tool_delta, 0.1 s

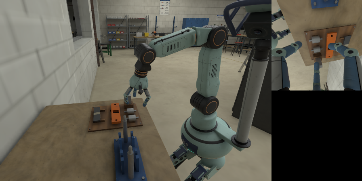R -4 353 659, -17 97 16, -88 -23 41, 79, tips 0 -54 147, 38 22 146, -39 22 146. Base. Camera 516, 0 41 91, 100 0 0

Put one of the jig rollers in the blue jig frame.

R479525537498476489516t500498499i509506501m490505501 B500500500
